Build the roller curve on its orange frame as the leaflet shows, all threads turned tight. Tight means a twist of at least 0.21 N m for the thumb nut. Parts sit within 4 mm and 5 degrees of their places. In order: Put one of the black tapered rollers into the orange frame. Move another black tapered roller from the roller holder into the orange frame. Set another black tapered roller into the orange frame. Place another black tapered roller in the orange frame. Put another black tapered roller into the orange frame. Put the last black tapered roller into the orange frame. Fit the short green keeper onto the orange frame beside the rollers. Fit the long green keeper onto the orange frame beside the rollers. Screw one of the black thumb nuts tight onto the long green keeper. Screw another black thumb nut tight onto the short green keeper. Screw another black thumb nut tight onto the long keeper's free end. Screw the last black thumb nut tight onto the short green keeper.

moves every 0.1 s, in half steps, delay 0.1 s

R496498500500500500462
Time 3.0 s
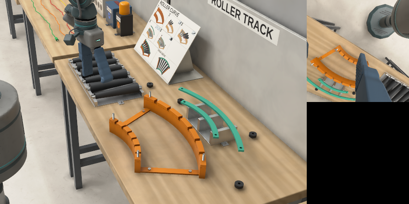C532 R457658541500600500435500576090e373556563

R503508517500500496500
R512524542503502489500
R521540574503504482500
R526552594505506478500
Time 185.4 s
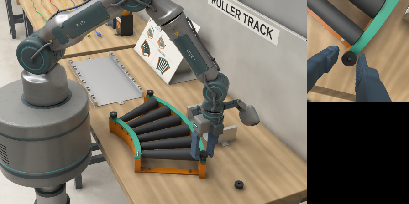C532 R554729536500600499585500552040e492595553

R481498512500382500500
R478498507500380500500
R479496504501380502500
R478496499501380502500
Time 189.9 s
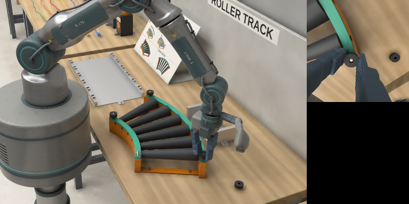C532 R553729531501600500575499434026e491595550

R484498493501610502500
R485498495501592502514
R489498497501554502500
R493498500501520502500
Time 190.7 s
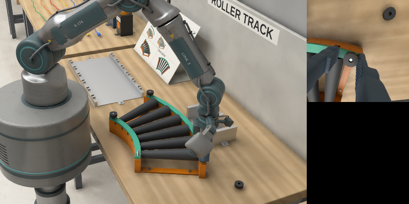C532 R550729530500600500498500400040e490594550

R500496496500480500500
R505494492500456500500
R510494496500424500500
R514496503499398498500
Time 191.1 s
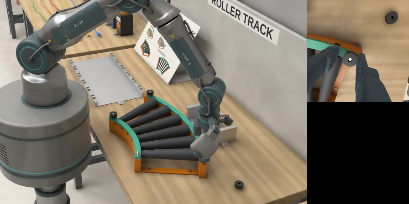C532 R551729529500600500513500401040e490594549

R513498509499382498500
R510498512500380500500
R508496516502380499500
R504496518502380499500
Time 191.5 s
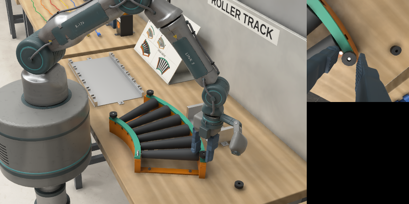C532 R554729531500600500580500439040e492596550

R500496519502380499500
R496496519500380500500
R493496519501380497500
R487498517502380499500
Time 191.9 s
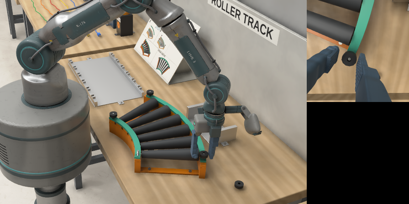C532 R555729534500600500598500522040e492596552

R485498514500380500500
R481498512500382500500
R481496507502382499500
R478496502500380500500
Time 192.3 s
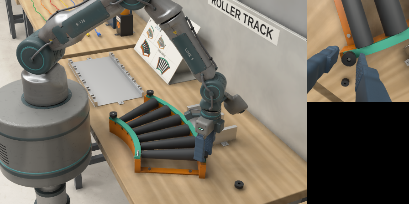C532 R553729538500600499546500589040e491594554

R478496499500380500500
R479498497501380502500
R480498491501380502500
R483498487500380500500
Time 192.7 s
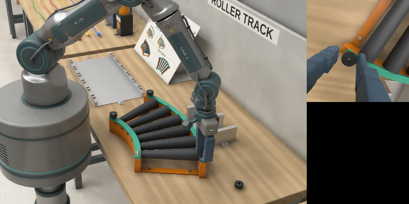C532 R549729538501600500462500592040e489592554

R484496486500380500500
R488496484500380500500
R494496483498380501500
R497498481498382501500
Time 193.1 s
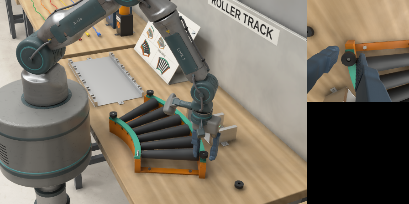C532 R546729535501600500405500530040e488591552

R503498482500382500500
R504498483500386500500
R506498491500416500500
R507500500499452498460
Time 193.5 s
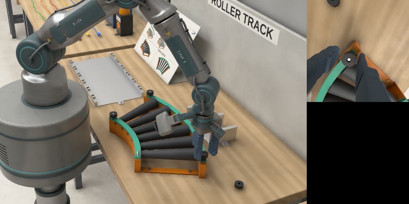C532 R547729531500600501414500449040e488592550

R505498504499480498500
hold
hold
R497498499500500500500
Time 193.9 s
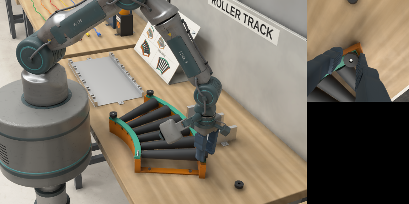C532 R548729531500600500428500431027e489593550

hold
hold
hold
R492498503500536500500
R490498506500576500500
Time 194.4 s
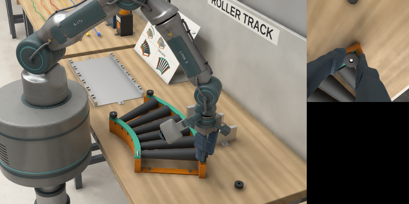C532 R548729531500600500428500431026e489593550

R490498511500604500500
R491498513500616500500
R495498515502620499500
R499498513502620499500
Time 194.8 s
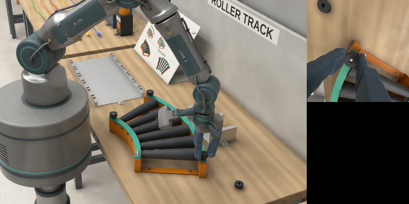C532 R547729533500600499400500490026e489592551

R501498513502622499500
R505498511502622499500
R508498509501622497500
R509498506499622498500
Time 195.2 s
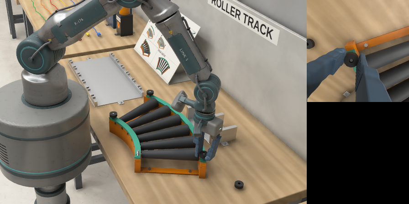C532 R548729536500600500429500570026e489592553

R509498504499622498500
R510498501499620498500
R511498498499620498500
R510498494499622498500
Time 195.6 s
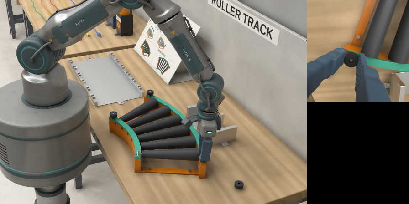C532 R551729537500600500509500600026e491593553

R509498492499622498500
R507498489497622499500
R504498488498622501500
R500498486498622501500
